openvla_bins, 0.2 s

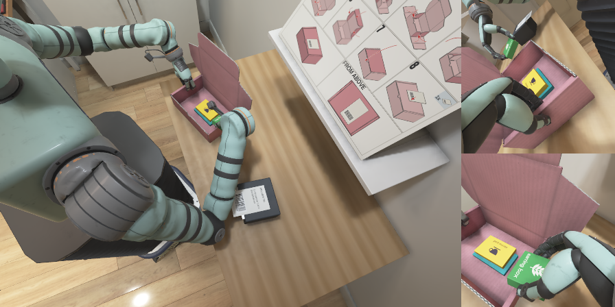R -23 -114 762, -55 13 82, 65 -55 52, 49, tips 12 7 104, 18 69 105, 3 69 105. L -171 -260 874, -1 38 92, -69 -67 27, 4, tips 13 -31 104, 18 -47 105, 2 -48 104. Base. Camera 1506, 1 -39 -92

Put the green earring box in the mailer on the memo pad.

104 102 141 151 120 91 109 128 128 128 128 128 128 128 128 128 128 128 128 128 128 128 0 128 128 128 128 128 128 128 128 128 128 128 128
